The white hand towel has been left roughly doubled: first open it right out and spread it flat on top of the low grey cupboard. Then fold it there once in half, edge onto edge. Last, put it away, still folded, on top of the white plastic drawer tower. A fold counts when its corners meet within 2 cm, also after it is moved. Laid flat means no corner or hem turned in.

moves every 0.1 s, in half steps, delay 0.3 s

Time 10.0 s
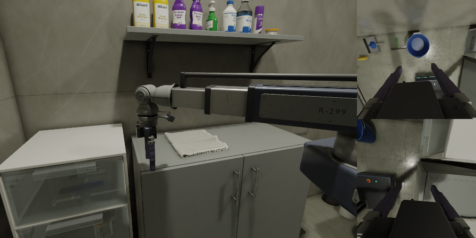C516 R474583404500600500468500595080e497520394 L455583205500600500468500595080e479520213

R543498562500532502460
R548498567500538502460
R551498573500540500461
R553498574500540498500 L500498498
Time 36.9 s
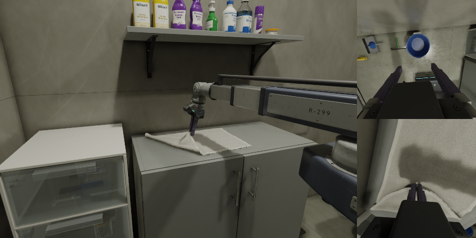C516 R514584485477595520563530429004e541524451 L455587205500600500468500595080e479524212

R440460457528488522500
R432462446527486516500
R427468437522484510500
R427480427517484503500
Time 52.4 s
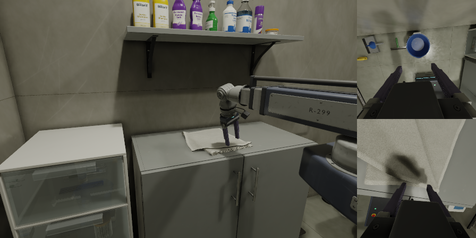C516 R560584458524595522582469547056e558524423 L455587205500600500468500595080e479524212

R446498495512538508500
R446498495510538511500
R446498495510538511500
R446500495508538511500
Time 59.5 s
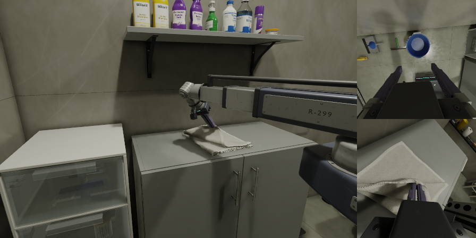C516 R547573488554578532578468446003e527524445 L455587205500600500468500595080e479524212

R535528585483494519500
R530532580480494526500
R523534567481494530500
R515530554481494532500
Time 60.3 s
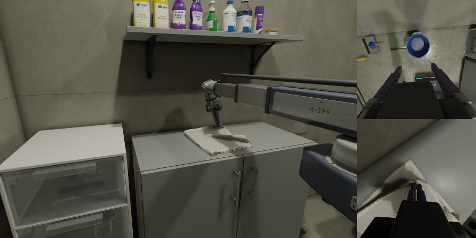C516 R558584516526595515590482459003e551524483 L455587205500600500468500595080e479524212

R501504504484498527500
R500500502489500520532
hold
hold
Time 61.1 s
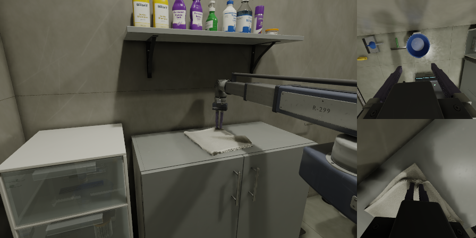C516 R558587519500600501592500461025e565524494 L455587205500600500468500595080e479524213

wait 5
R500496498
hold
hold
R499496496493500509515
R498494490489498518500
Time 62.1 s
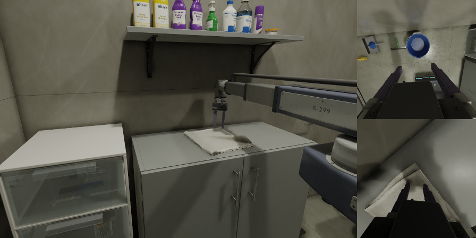C516 R558587519500600500592500461035e565524494 L455587205500600500468500595080e479524212

R497490480484494525500
R490486463485488529500
R481482444487482531500
R475482425491478528500
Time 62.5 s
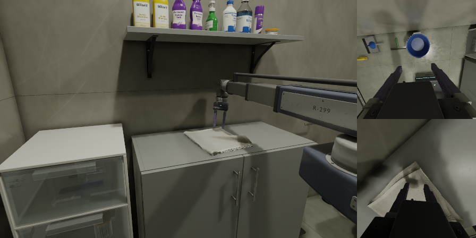C516 R558587517490599493593507463048e570524497 L455587205500600500468500595080e479524213

R471482410494474523500
R467484402497472521500
R467486398503472518500
R467490398504472513500
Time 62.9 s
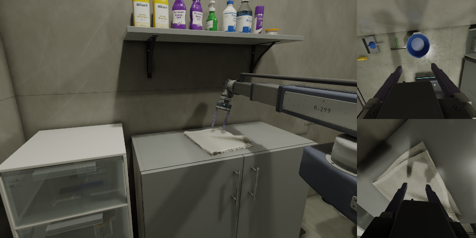C516 R553584504473595483594523476050e575524489 L455587205500600500468500595080e479524212

R467492400508472509500
R467496400509470507500
R467500400513472504500
R467504402514472500500
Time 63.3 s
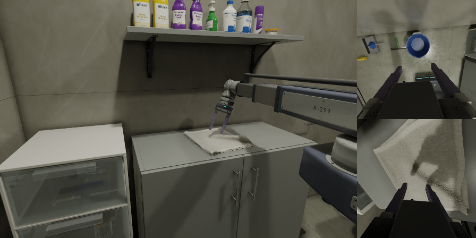C516 R545582480467592480594534498050e573524471 L455587205500600500468500595080e479524213

R467506402515472493500
R470510406516472489500
R471512414518476485500
R475512423519478481500
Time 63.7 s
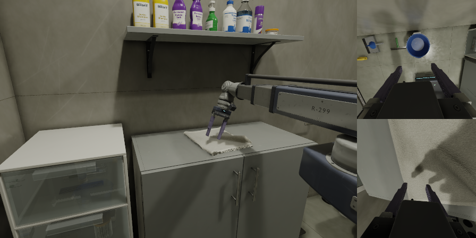C516 R539583463471594482593532518050e566524450 L455587205500600500468500595080e479524213

R482510442518482477500
R487508462518488473500
R493504481516494475500
R497500492511498482500
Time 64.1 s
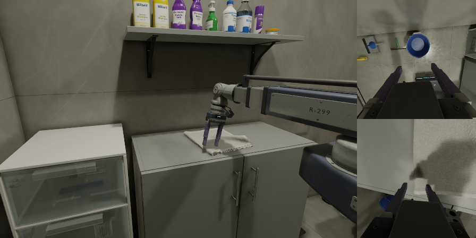C516 R534586446489599493592513537050e555524431 L455587205500600500468500595080e479524213

R502498498507500491500
hold
R500498498500500500500
hold
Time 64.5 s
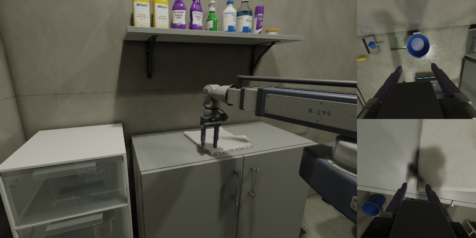C516 R533587445500600500592500539050e548524424 L455587205500600500468500595080e479524213

hold
R508498501
R512498502
R510498500
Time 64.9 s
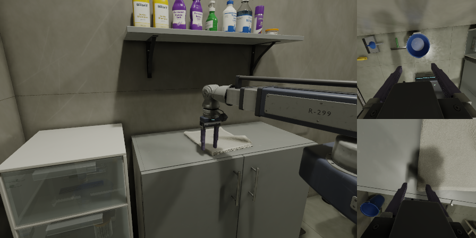C516 R533587445500600500592500539050e548524424 L455587205500600500468500595080e479524212

R504498499
hold
hold
hold
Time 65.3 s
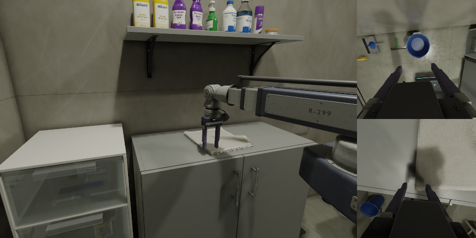C516 R535587445500600500592500539050e549524424 L455587205500600500468500595080e479524212

L500500498
R500506500e498510502 L500508498e500510500
R500520500e498522502 L500520498e500522500
R500528498e498530502 L502530500e500530500
R502522498e498524502 L502524500e500524500
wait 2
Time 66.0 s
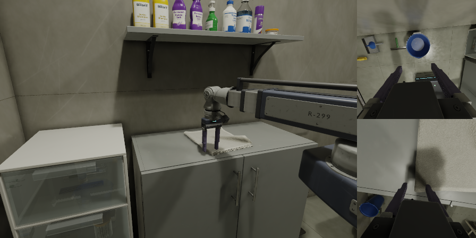C516 R535591445500600500592500539050e549528424 L455591205500600500468500595080e479528212

hold
R500498500
hold
R500498500498500500460
R500498500500500498460
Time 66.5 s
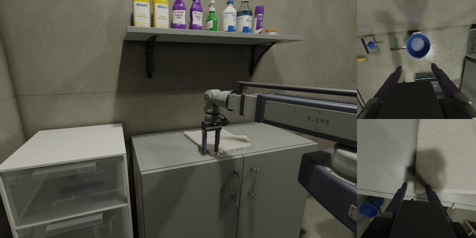C516 R535592445500600500592500539050e549529424 L455592205500600500468500595080e479529212

R500498500500500498460
hold
R502498500
R502498500500500502460
hold
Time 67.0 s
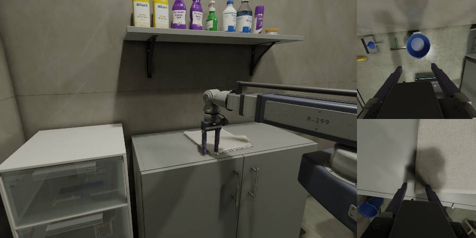C516 R535592445501600499592499539045e548529425 L455592205500600500468500595080e479529212

hold
R502498500
hold
hold
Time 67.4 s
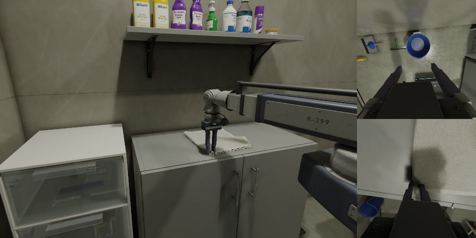C516 R535592445500600500592500539011e549529425 L455592205500600500468500595080e479529212

R500498500
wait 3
R502492500 L500494500
R502484500e500486500 L500484500e500486500
R500478500e498480500 L500478500e500480500
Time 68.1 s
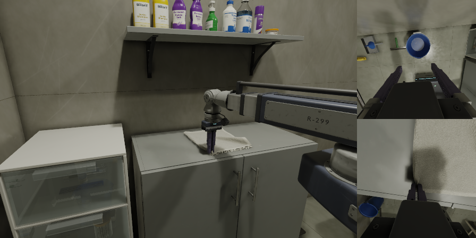C516 R535592445500600500592500539004e549529425 L455592205500600500468500595080e479529212

R500484500e498486500 L500484498e500486500
hold
hold
hold
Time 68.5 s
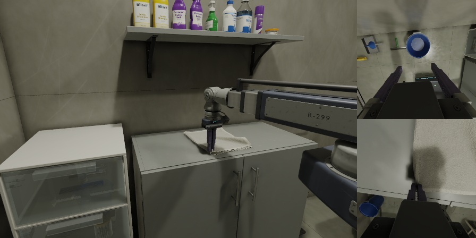C516 R535589446500600500592500539004e549526425 L455589205500600500468500595080e479526213

hold
R496496499504502510500
R490494502510506521500
R484490503511508531500
R475486506512512535500
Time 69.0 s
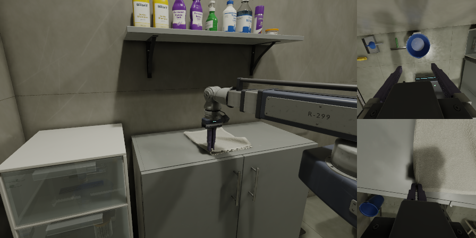C516 R535589446498600500592502539004e550526425 L455589205500600500468500595080e479526212

R463482508510516535500
R455478510508520535500
R447474513506522534500
R441472514501524532500
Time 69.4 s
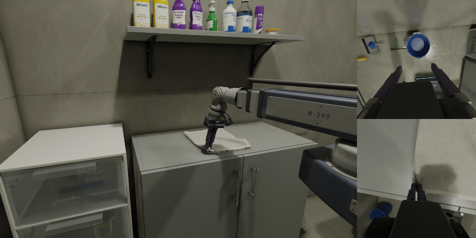C516 R530587447477597509593519532004e557526420 L455589205500600500468500595080e479526212

R433472513499526533500
R427470514497528531500
R423468513495526531500
R417468514493526530500
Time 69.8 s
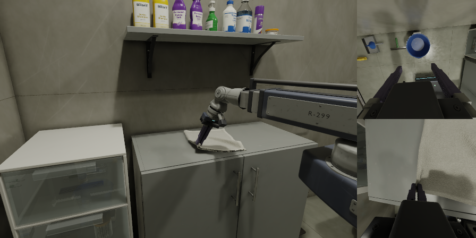C516 R518582450458589516590540517004e558526418 L455589205500600500468500595080e479526212

R413468515491526530500
R409468513491526528500
R405468514488524526500
R405470512488522524500
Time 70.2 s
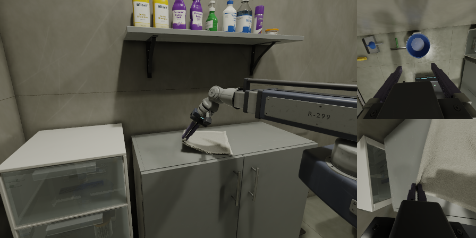C516 R501576453444580522582558498004e551526419 L455589205500600500468500595080e479526212

R402472510488520522500
R404476510489518520500
R404478508489516518500
R404480508490514516500
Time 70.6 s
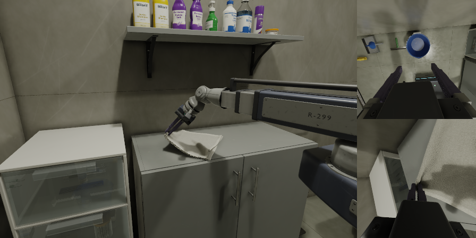C516 R479571456434571526568571479004e538526421 L455589205500600500468500595080e479526212

R404484506490512514500
R405486504491510510500
R405490502491508508500
R405492502493508505500
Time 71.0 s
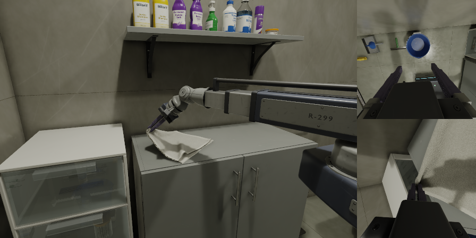C516 R459568458430566527558575467004e523526423 L455589205500600500468500595080e479526212

R403494502493508505500
R405496500494506503500
R405496500494504503500
R405498500494504503500
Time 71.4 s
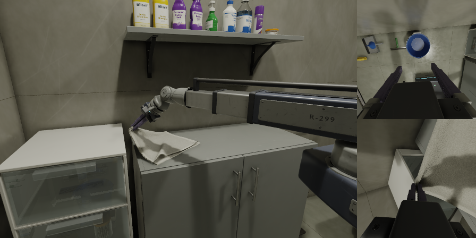C516 R439567458429565528553575460004e505526425 L455589205500600500468500595080e479526212

R404498496494504503500
R404498494496504501500
R405498492
R405498492498502500500
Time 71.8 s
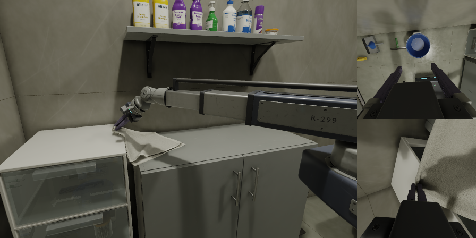C516 R422567458429565527551574456004e486526427 L455589205500600500468500595080e479526212

R407498489
R406496485 L502498500
R406496485
R406498483
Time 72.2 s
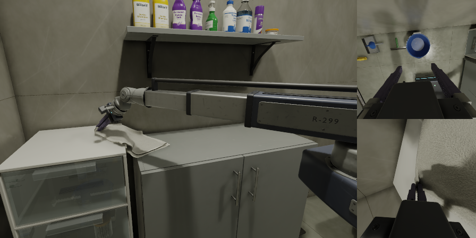C516 R402568457430566527551573454004e467526426 L455589205500600500468500595080e479526212

R406498483500500500500
R405498479502498500500
R409498475502498500500
R413498466504496499500
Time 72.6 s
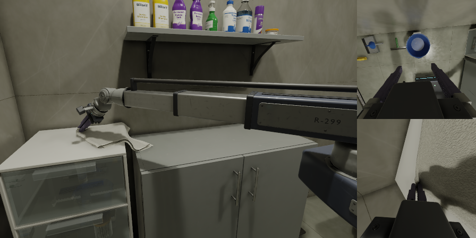C516 R380568453430566527551573454004e448526425 L455589205500600500468500595080e479526212

R423496452508492497500
R431496437512488496500
R445496424517484493500
R459496416519482493500
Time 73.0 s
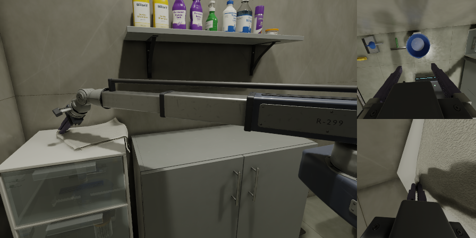C516 R364568447431567527554573458004e431526420 L455589205500600500468500595080e479526212

R485496411523478492500
R509496409525474490500
R528496412529472489500
R541498418529474489500
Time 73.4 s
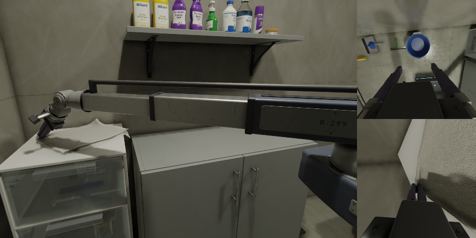C516 R355568431431567527562574475004e422526405 L455589205500600500468500595080e479526213

R552498424527474489500
R560498425527474489500
R570498433527474489500
R575498441525476490500
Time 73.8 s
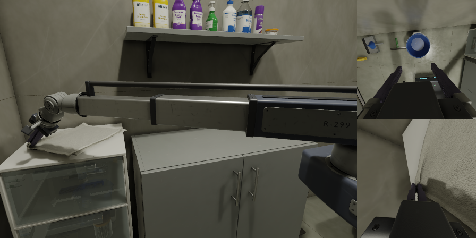C516 R364568412431567527570571505004e430526390 L455589205500600500468500595080e479526212

R565498455521480490500
R550498469515486493500
R528498483
hold
